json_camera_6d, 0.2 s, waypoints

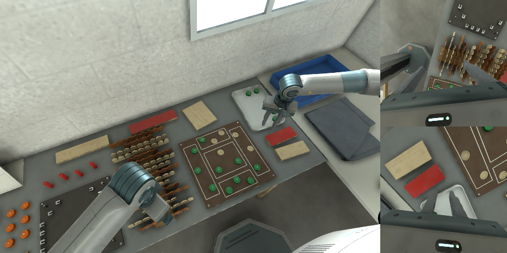R 380 -13 962, 2 54 84, -95 -26 19, 37. L -108 254 626, 3 53 85, -76 -54 36, 128. Base. Camera 880, -3 -53 -85
{"right": {"position": [0.380, -0.013, 0.962], "rotation": [-0.316, 0.805, -0.503, -0.949, -0.256, 0.186], "gripper": 0.037}, "left": {"position": [-0.108, 0.254, 0.626], "rotation": [-0.652, 0.653, -0.386, -0.758, -0.541, 0.364], "gripper": 0.128}, "base": [0.000, 0.000, 0.000]}

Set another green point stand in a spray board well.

{"right": {"position": [0.427, -0.052, 0.991], "rotation": [-0.180, 0.837, -0.516, -0.983, -0.138, 0.121], "gripper": 0.037}, "left": {"position": [-0.108, 0.254, 0.626], "rotation": [-0.652, 0.653, -0.387, -0.758, -0.541, 0.364], "gripper": 0.128}, "base": [0.000, 0.000, 0.000]}
